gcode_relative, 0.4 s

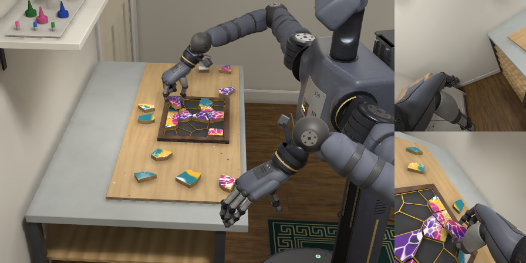R 454 -432 903, 0 0 -100, 98 20 0, 19, tips 15 23 124, 15 69 125, 6 45 64, -9 41 57, -21 41 52. L 421 384 1079, 0 0 -100, -100 0 0, 96, tips 15 12 123, 21 -106 124, 4 -106 125, -13 -107 122, -28 -104 102. Base. Camera 726 1244 1867, -17 -82 -54, -98 20 1

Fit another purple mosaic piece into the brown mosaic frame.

T1 G91 G1 X-17.9 Y90.8 Z-8.5 A0.3 B-0.2 C17.2 S4.0
T1 M100 (middle) 0.0 0.2 -1.2
T1 M100 (ring) -0.9 0.8 -0.7
